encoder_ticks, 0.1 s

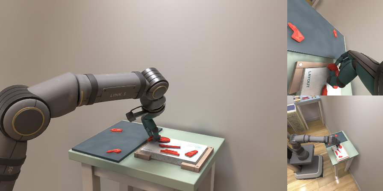R joints 37 17 31 80 21 64 -83, 536 -23 23, 20 -18 -96, 45 89 -8, 10, tips 14 23 90, 15 55 91, 5 36 59. Torso joints 241. Base. Camera -47 -595 378, 66 70 -26, 73 -69 -1
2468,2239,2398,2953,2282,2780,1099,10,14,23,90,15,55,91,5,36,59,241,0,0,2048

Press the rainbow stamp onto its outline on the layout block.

2464,2250,2397,2927,2282,2808,1115,0,15,26,89,16,50,90,5,36,56,241,0,0,2048
